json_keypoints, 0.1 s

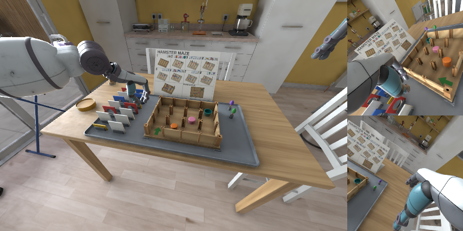R 692 -350 367, 0 0 -100, 100 0 0, 119, tips 21 -14 152, 30 130 154, 6 130 155. L 706 275 134, 2 -2 -100, -86 51 -2, 14, tips 21 -41 153, 30 -75 154, 6 -75 155. Base. Head 12 42. Camera 262 17 476, 73 15 -67, 21 -98 0
{"right": {"points": [692.3, -350.5, 487.2, 623.0, -350.4, 367.2, 762.0, -350.4, 367.3], "thumb": [21.3, -13.6, 151.9], "index": [29.9, 129.6, 153.6], "middle": [5.7, 130.3, 154.5]}, "left": {"points": [704.0, 277.5, 254.0, 691.5, 283.6, 133.6, 720.4, 266.3, 134.4], "thumb": [21.4, -40.9, 153.1], "index": [30.1, -75.2, 154.2], "middle": [5.8, -74.9, 154.7]}, "base": [0.0, 0.0, 0.000], "head": [0.209, 0.734]}

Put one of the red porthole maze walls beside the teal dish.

{"right": {"points": [692.9, -350.3, 487.3, 623.5, -350.3, 367.2, 762.5, -350.3, 367.4]}, "left": {"points": [713.8, 306.9, 252.9, 701.4, 311.2, 132.5, 732.9, 298.9, 133.5], "thumb": [21.6, -40.7, 152.8], "index": [30.2, -75.4, 154.3], "middle": [6.1, -75.1, 155.1]}, "base": [0.1, 0.1, 0.000]}
